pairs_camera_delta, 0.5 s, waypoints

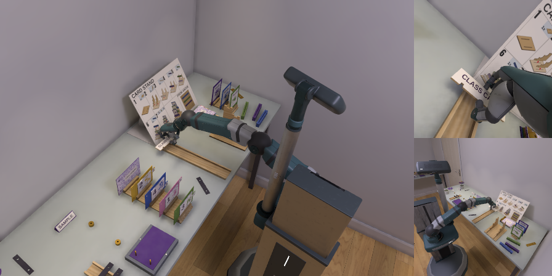R -200 18 1758, -7 72 69, -83 -43 36, 17, tips 18 24 107, 17 68 108, 6 45 63. Base. Camera 1279, 7 -72 -69

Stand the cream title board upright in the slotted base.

position x=+116 y=-27 z=+11 rotation rx=+7.6 ry=-2.0 rz=+12.2 grip=-15 thumb thumb_x=+0 thumb_y=+6 thumb_z=-3 index index_x=+1 index_y=-8 index_z=-3 middle middle_x=+0 middle_y=+0 middle_z=+0 | base forward=+0 left=+0 turn_left=+0.0
